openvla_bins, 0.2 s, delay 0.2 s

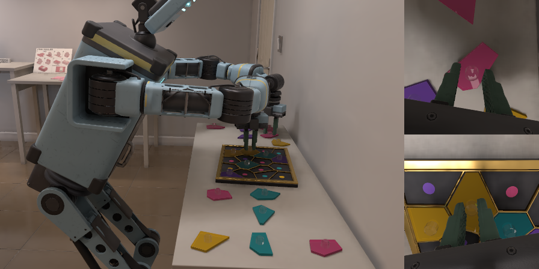R 173 44 1381, -1 96 29, 99 -2 11, 17. L 287 -13 1614, -2 95 30, 85 17 -50, 31. Base. Camera 472, 2 -96 -29

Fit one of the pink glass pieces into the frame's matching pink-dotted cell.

128 127 127 128 128 128 78 128 128 128 128 128 128 0 128 128 128
